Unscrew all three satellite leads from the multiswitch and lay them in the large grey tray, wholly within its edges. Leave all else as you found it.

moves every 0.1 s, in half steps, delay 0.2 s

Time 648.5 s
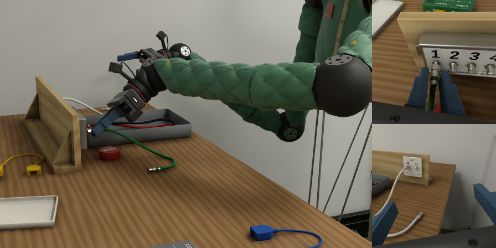C515 R450579749420507440441474576110e598644796 L443594591436552443467548581017e569551535

L495492497443498475500
L500494498478498491500
hold
hold
hold
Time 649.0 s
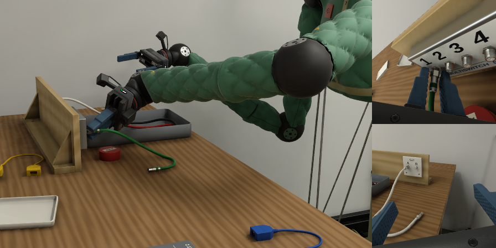C515 R450579750420507440441474576110e598644796 L442593590445535424478582553017e557546543

hold
L500498502
L500498502
hold
hold
L502498500509500505483
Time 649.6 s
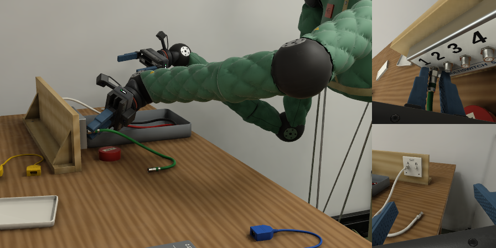C515 R450579750420507440441474576110e598644796 L441594590445535424478582553017e557546543

L502498502524500510500
L502500502552500522500
L501502504581500533500
L501502504596500541500
L501502506607500545500e599542449
